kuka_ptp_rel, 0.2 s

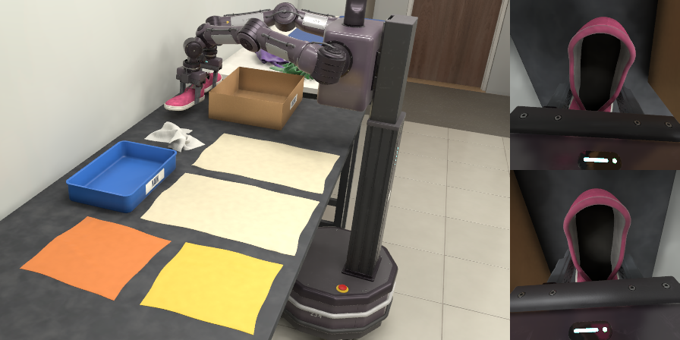R joints 101 -1 -142 33 -63 47 37, 688 -153 57, 5 1 -100, 99 9 5, 56. L joints 102 -12 -142 33 -62 48 48, 666 46 57, 5 0 -100, -99 11 -5, 57. Torso joints 636. Base. Camera -342 1964 845, 31 -84 -45, -93 -37 6

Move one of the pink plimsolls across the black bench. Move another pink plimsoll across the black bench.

R: PTP_REL {A1 2.71, A2 0.01, A3 -0.11, A4 1.05, A5 -2.02, A6 1.26, A7 -0.66}
R: GRIP(47.2)
L: PTP_REL {A1 2.53, A2 -0.20, A3 -0.37, A4 0.30, A5 -1.60, A6 2.20, A7 -0.90}
L: GRIP(47.9)
